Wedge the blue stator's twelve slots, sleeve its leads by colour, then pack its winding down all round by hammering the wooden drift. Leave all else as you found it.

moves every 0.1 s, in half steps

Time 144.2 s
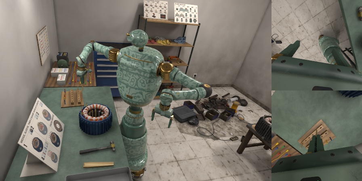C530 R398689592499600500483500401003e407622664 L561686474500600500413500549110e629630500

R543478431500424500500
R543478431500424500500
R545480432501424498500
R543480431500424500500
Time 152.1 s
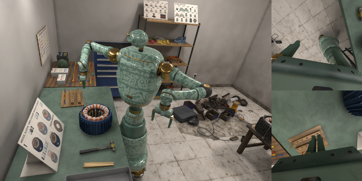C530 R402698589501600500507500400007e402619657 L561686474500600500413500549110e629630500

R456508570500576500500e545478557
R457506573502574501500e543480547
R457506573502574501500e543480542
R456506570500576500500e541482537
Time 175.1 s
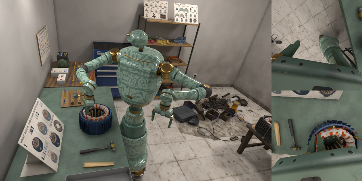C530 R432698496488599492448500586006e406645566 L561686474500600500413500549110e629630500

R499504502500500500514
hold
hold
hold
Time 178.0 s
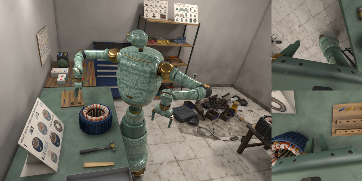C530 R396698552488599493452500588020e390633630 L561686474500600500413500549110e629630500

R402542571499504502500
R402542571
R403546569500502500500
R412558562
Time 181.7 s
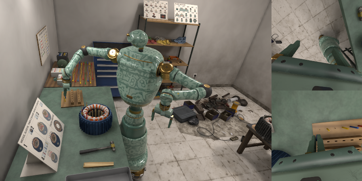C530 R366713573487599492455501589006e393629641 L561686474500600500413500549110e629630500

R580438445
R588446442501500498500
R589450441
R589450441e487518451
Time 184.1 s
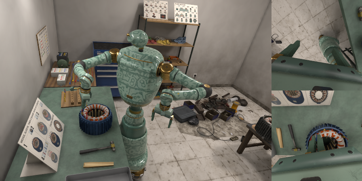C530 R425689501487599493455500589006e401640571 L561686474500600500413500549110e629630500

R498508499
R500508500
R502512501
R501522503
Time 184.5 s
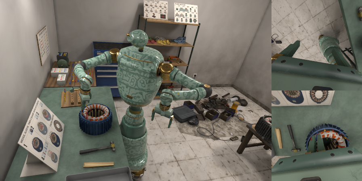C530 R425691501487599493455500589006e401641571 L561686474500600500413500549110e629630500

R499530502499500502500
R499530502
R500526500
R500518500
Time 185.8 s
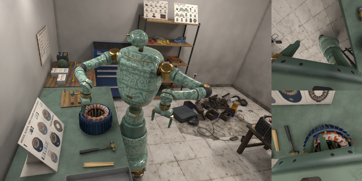C530 R424699501486599493455500589020e402645572 L561686474500600500413500549110e629630500

hold
R500476500
R500454504e493480501
R494450528
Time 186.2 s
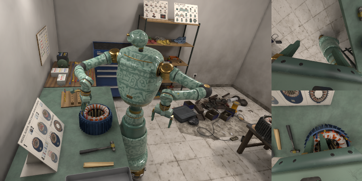C530 R425693502486599493455500589020e401643572 L561686474500600500413500549110e629630500

R489464556
R481480590
R476494616501498498500
R467504627
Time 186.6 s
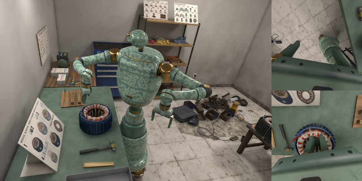C530 R420689522486599492454501589020e393639587 L561686474500600500413500549110e629630500

R457510625503498499500
R445518618503498499500
R433524608
R422530599500498500500
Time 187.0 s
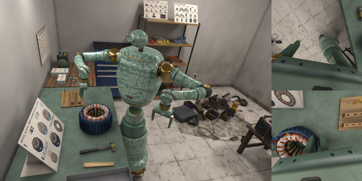C530 R407693546487599492453500588020e389637615 L561686474500600500413500549110e629630500

R414534592
R407536584502498501500
R405538579503498499500
R404538576500496500500
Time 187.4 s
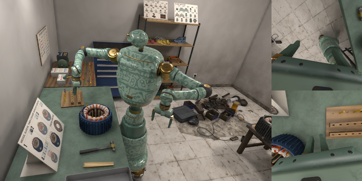C530 R387702564487599493451500587020e392630637 L561686474500600500413500549110e629630500

R404538576
R403538578
R404540576500498500500
R411554568
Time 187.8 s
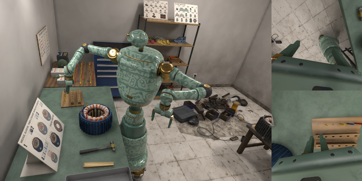C530 R366711580488599492450501587020e395625646 L561686474500600500413500549110e629630500

R425566557
R456572536
R482568516
R497542503
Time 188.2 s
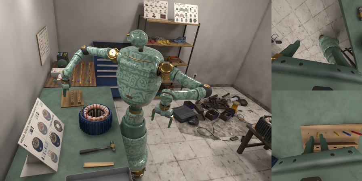C530 R358725587488599492450501586020e394628643 L561686474500600500413500549110e629630500

hold
R503500499
hold
hold
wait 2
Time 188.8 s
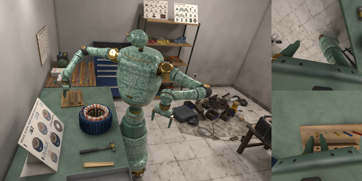C530 R358726586488599492450500586020e394629643 L561686474500600500413500549110e629630500

R500514500
R500528500501498503500
R500530500
R500526500
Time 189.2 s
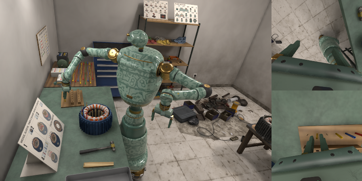C530 R358731586487599493449499586020e394632641 L561686474500600500413500549110e629630500

R500514500
R502504501
hold
hold
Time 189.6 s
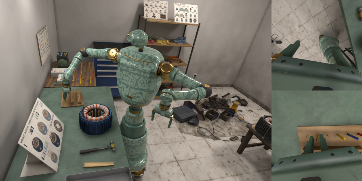C530 R358733586487599493449499586020e394633640 L561686474500600500413500549110e629630500

R499500502500500500480
hold
hold
hold
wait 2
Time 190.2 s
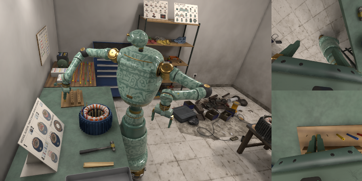C530 R358733586487599493449499586006e394633640 L561686474500600500413500549110e629630500

R500490500
R500478500
R502466501
R503454499
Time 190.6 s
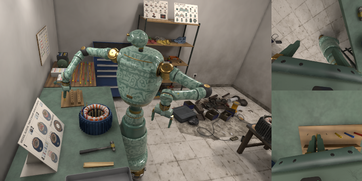C530 R358729586486599493449499586006e394631642 L561686474500600500413500549110e629630500

R510434491
R522418484
R545420467
R567432451501500498500
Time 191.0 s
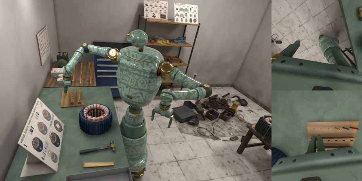C530 R365711581486599493449499586006e396624646 L561686474500600500413500549110e629630500

R581444439
R585452434
R588456433
R588456433499498497500
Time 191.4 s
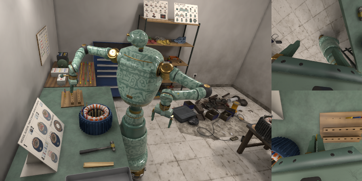C530 R383700567487599493449499586006e394626643 L561686474500600500413500549110e629630500

R586456433
R586454433e481530437
R583456429e480526420
R579460423e482528405
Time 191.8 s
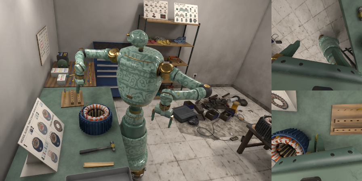C530 R401691552487599492448500586006e390632630 L561686474500600500413500549110e629630500

R574466414
R566472409
R552480400500498500500
R542488394
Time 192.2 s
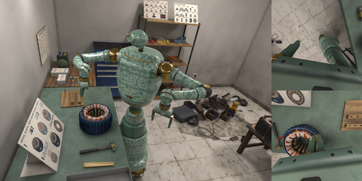C530 R414685532487599493447500585006e389637605 L561686474500600500413500549110e629630500

R533496390
R527502392
R520512413
R514518438
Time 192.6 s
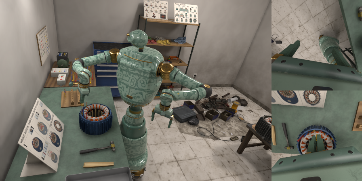C530 R420687511487599493447499585006e395639582 L561686474500600500413500549110e629630500

R505516469
hold
hold
hold
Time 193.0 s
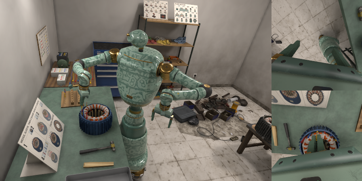C530 R420688509487599492447500585006e397641579 L561686474500600500413500549110e629630500

hold
R499508502
R497514501
R497516501
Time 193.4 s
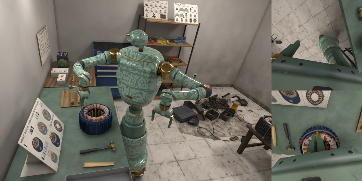C530 R420690509487599492447500585006e397642580 L561686474500600500413500549110e629630500

R500518500
R500524500
R500528500501500498500
R499530502
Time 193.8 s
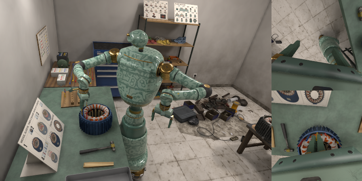C530 R420696509488599493447500585006e397644580 L561686474500600500413500549110e629630500

R499528502
R500516500
hold
hold
hold
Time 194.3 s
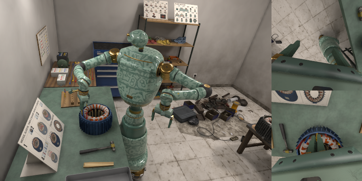C530 R420698509488599493447500585006e398646580 L561686474500600500413500549110e629630500

R499502502500500500514
hold
hold
hold
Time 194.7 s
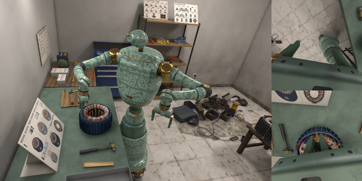C530 R419699509488599493447500585020e398647580 L561686474500600500413500549110e629630500

hold
hold
hold
R500500500
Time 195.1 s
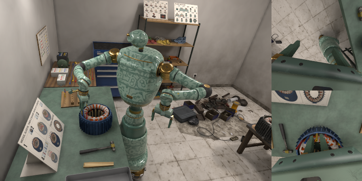C530 R419699509488599493447500585020e398647580 L561686474500600500413500549110e629630500

hold
hold
R502478501
R500458504
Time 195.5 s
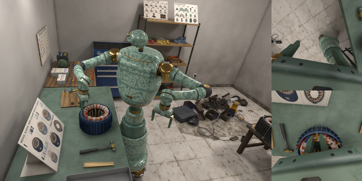C530 R420697509488599493447500585020e398646580 L561686474500600500413500549110e629630500

R499452522
R502460545
R501478579500502500500e473486562
R497494608500506500500e472496590
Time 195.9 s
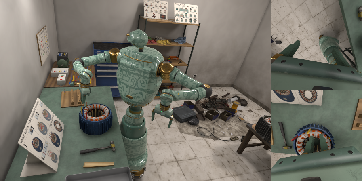C530 R419689521488599492448501586020e393641587 L561686474500600500413500549110e629630500

R489504622500508500500e473490608
R480508622502508501500e478482617
R466512618503510499500e488480623
R454516611503510499500
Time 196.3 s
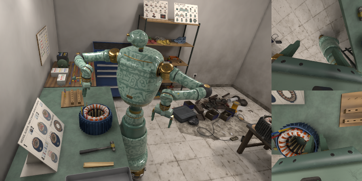C530 R414691546487599493454501589020e389638612 L561686474500600500413500549110e629630500

R441520605503510499500
R433522599500510500500
R426522594500512500500
R422524588500512500500
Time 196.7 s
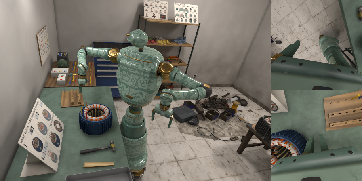C530 R399696567487599494461501592020e392629638 L561686474500600500413500549110e629630500

R420524585500510500500
R417526586502510501500
R419526587502510501500
R421524588499510502500
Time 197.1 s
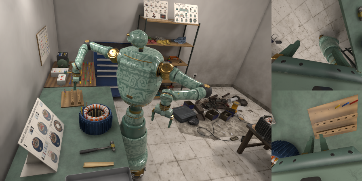C530 R381702585487599495468500595020e399618652 L561686474500600500413500549110e629630500

R419524587499510502500
R419524587500510500500
R420524585500510500500e515490520
R419526585501510503500e510500513
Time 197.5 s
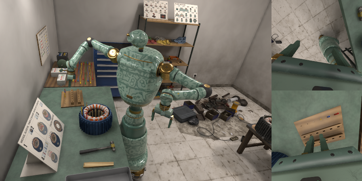C530 R363707604486599496476500597020e403613658 L561686474500600500413500549110e629630500

R419524587501508503500e504504506
R421528586500508500500
R431542575
R443560560501502503500
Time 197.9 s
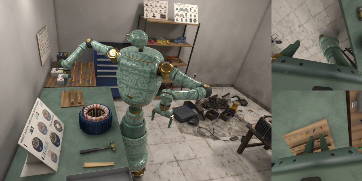C530 R347715621486599497480500598020e403615657 L561685474500600500413500549110e629630500

R465568535
R487562514
R499538502
hold
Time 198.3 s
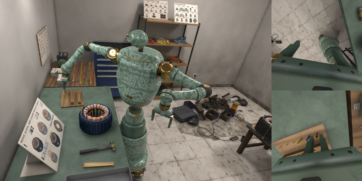C530 R344726624485599497480500598020e399622653 L561686474500600500413500549110e629630500

hold
hold
hold
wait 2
R501514498
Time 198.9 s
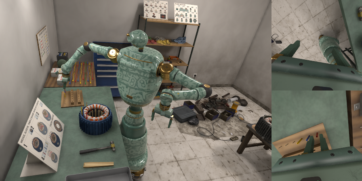C530 R344726624485599497480500598020e399622652 L561686474500600500413500549110e629630500

R501526498499500497500
R498530499
R497526501
R500516500
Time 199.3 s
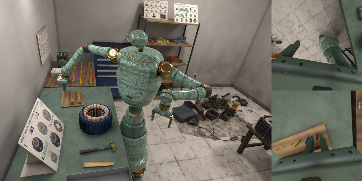C530 R344732624486599497480501598020e397625649 L561686474500600500413500549110e629630500

hold
hold
hold
R500498500500500500480
hold
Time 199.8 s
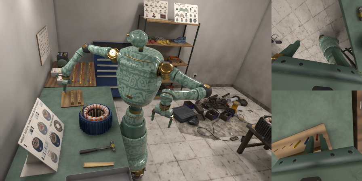C530 R344732624486599497480500598012e397625649 L561686474500600500413500549110e629630500

hold
hold
hold
hold
R502490501
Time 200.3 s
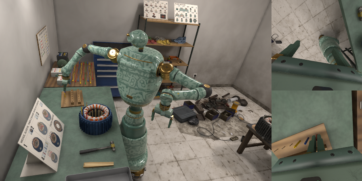C530 R344732624486599497480500598006e397625649 L561686474500600500413500549110e629630500

R502480501
R500466500
R503454499
R510436491
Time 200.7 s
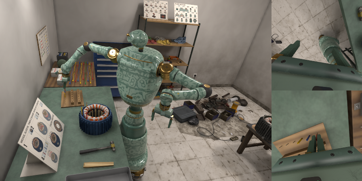C530 R345724624486599497480500598006e399622652 L561686474500600500413500549110e629630500

R520420478
R543426456500498500500e525466533
R564442434500496500500
R575456422501492498500
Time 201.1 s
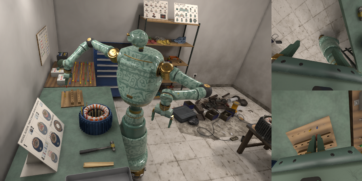C530 R355709613485599497478500598006e404614659 L561686474500600500413500549110e629630500

R582466418501490498500
R581470413499490497500
R581470413499492497500
R582470416501490498500
